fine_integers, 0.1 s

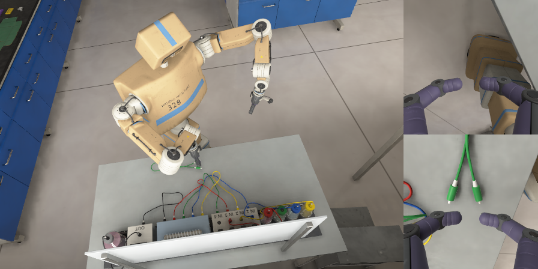R 247 -100 49, 9 11 -99, -74 67 0, 22, tips 0 -20 130, 0 19 130. L 337 295 171, -13 -3 -99, 24 -97 0, 21, tips 0 19 130, 0 -19 131. Base. Camera 781 -539 1312, -41 38 -83, 77 64 -9
24675,-9977,4872,-12280,27503,894,2217,0,-1986,13007,0,1891,13025,33721,29521,17121,30934,3751,-2092,2143,0,1941,13015,0,-1862,13062,0,0,0

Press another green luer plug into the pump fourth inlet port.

24625,-10048,4895,-12272,27503,894,2227,0,-1990,13014,0,1884,13023,33729,29500,17122,30942,3751,-2106,2158,0,1956,13026,0,-1887,13075,7,2,6
